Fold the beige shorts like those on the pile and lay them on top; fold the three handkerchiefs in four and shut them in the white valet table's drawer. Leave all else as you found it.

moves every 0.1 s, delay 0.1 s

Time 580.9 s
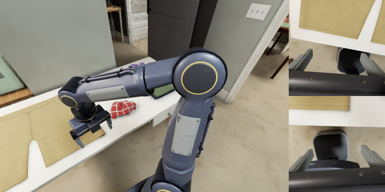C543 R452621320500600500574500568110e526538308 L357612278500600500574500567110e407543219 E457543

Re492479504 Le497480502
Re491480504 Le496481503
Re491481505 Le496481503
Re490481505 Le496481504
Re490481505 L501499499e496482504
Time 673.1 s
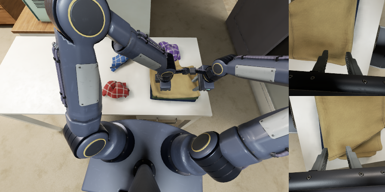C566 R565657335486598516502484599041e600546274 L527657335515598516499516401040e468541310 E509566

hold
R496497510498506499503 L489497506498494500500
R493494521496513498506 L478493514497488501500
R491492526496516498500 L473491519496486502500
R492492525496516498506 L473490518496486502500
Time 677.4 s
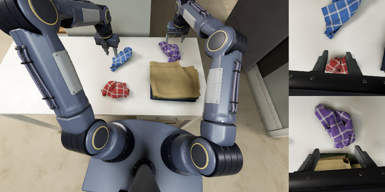C566 R546653410500599513600500500080e562578327 L454648380500600500598500480040e439545317 E509566

R519510494498487500500
R517511494497486500491 L501499499
R514513494497486500500
R512515494497486499491
R511516494498486499500
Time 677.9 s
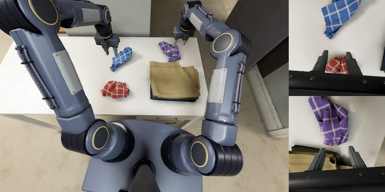C566 R554658408499600509598499522052e568582327 L454648380500600500598500480040e439545317 E509566

R509517494498487500493
R507518494498487500500
R505520495498486499494e504516503
R503523495499486499500e506518504
R502520496499489499500e502515503
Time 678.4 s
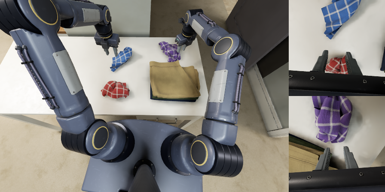C566 R559667405498600504589500545030e571587328 L454648380500600500598500480040e439545317 E509566

hold
hold
hold
R500499498
hold
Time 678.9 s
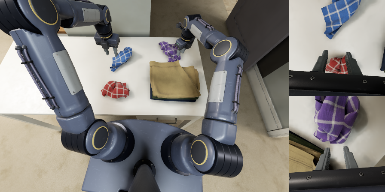C566 R559674404499600503583500556030e572591329 L454648380500600500598500480040e439545316 E509566

hold
R503505500500502501500
R505511502500505501497
R505515502500506500500
R503515501501505500500
R502514500501504500500
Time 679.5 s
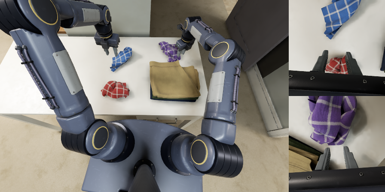C566 R561677405498600502585501552030e572594330 L454648380500600500598500480040e439545317 E509566

R501514499
R499514499
R499514499
R499508499
R500502499
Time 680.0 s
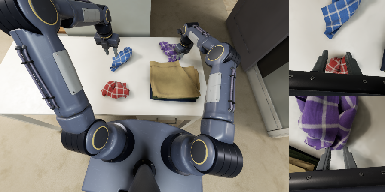C566 R561685405498600503588500548027e571599331 L454648380500600500598500480040e439545316 E509566

hold
hold
R500500498
R500503498
R501504498
R501505498
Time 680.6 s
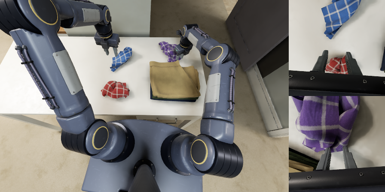C566 R561688405498600503588500548027e571600331 L454648380500600500598500480040e439545317 E509566

R500505498
R500505499
R500504499
R500499499
hold
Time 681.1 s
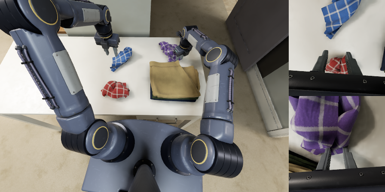C566 R561689406498600503588500548027e571601331 L454648380500600500598500480040e439545317 E509566

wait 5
R500500498
R500501498
hold
R500502499
hold
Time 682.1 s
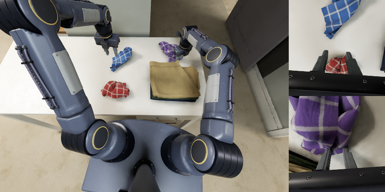C566 R561689405498600503588500548027e571601331 L454648380500600500598500480040e439545317 E509566

R500502498500500500494
hold
hold
hold
R501502499500500500495
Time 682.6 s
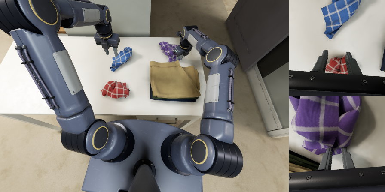C566 R561689405498600503588500548021e571601331 L454648380500600500598500480040e439545317 E509566

hold
R501502498500500499495
hold
R500502498500500500494
R501502498500500500494
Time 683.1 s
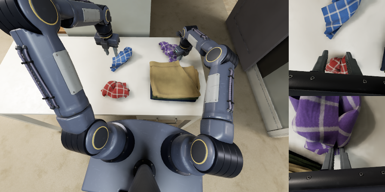C566 R561689405498600503588500548012e571601331 L454648380500600500598500480040e439545317 E509566

R501502499500500500495
hold
hold
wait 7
R499492501503502501500
R498483505505504502500
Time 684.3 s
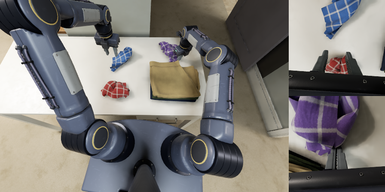C566 R561689406498600503588500548002e571601331 L454648380500600500598500480040e439545317 E509566

R498477507507504503500
R497477507507504503500
R497476507506504503500
R496477507506504503500
R496478506506504502500
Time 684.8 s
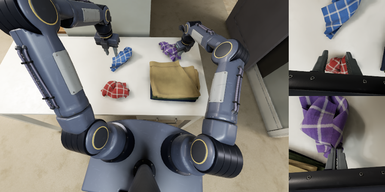C566 R560680409494599513591499543002e575592328 L454648380500600500598500480040e439545317 E509566

R496478505505504502500
R496477505505504502500
R495477506506504502500
R495477506505504502500
R495478506505504502500
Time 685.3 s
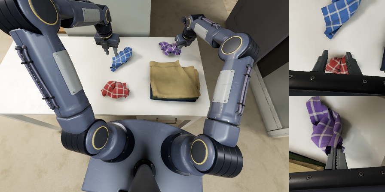C566 R557668413492597525594499535002e576583326 L454648380500600500598500480040e439545316 E509566

R495477505505504502500
R494477505506504502500
R494477505506503502500
R494478505505503502500
R493477505505504502500
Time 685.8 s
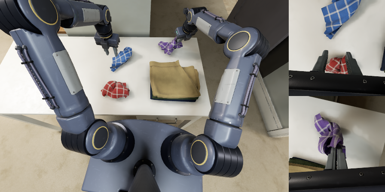C566 R554656416490593535596499529002e575576323 L454648380500600500598500480040e439545317 E509566

R493479504505504502500
R496486502
hold
hold
hold
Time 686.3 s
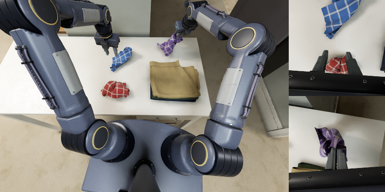C566 R552648418490591541597500524002e574572321 L454648380500600500598500480040e439545317 E509566

hold
hold
hold
hold
hold
